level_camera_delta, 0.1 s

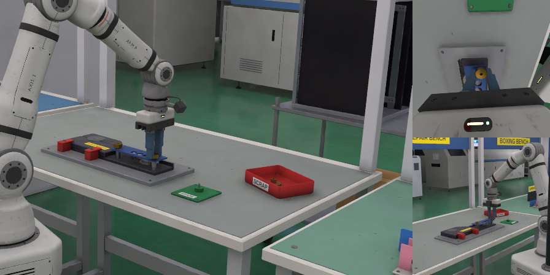R -117 524 1799, -1 100 0, -57 0 -82, 24. Camera 592, 1 25 97, 100 -5 0

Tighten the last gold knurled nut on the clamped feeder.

R500500500500515500488
